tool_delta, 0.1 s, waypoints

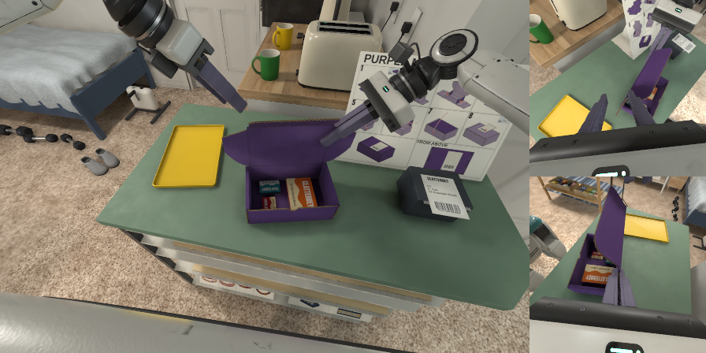R 147 346 384, -70 71 -4, -5 1 100, 2. L -68 246 390, 48 83 27, 65 -14 -74, 48. Base. Head 8 52. Camera 502, 0 79 62, 100 0 0

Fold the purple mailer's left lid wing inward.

R500500500501500500498 L496482506500504509504 B500500500 E501500
